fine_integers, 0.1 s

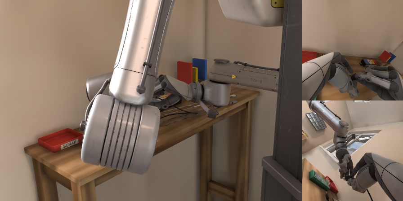R 408 244 109, 19 86 -47, -20 51 84, 0, tips 17 41 132, 18 58 133, 7 49 67, -11 47 60. L 403 258 102, 35 -76 -55, -87 -48 12, 12, tips 16 -31 122, 18 -71 123, 7 -47 76, -11 -44 68. Base. Camera -574 415 449, 93 -18 -31, -21 -98 -4
40820,24371,10931,-1119,24885,14355,0,1709,4073,13243,1807,5816,13326,702,4892,6743,-1093,4699,6011,40260,25803,10209,20683,-11300,10128,1249,1636,-3057,12245,1807,-7114,12337,685,-4738,7597,-1114,-4414,6789,0,0,0

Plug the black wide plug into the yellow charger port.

40816,24369,10929,-1120,24884,14355,0,2073,7195,11710,2406,2915,11628,698,4889,6726,-1092,4707,6011,40268,25808,10210,20683,-11299,10129,1498,1619,-2866,12246,1790,-7265,12336,685,-4733,7892,-1117,-4384,6979,3,-6,-5
